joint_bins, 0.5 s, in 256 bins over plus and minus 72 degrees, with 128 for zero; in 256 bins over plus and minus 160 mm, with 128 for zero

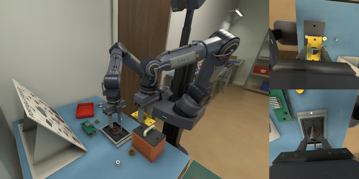R joints -1 51 31 80 -41 66 -45, 530 -34 70, 0 11 -99, -100 1 0, 46. L joints -12 30 10 86 -25 73 -61, 486 119 171, 0 0 -100, 100 -1 0, 46. Torso joints 446. Base. Camera 859 395 499, -67 -63 -40, -70 71 6

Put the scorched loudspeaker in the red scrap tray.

129 132 125 130 125 121 129 106 128 128 128 128 128 128 128 97 128 128 128 128
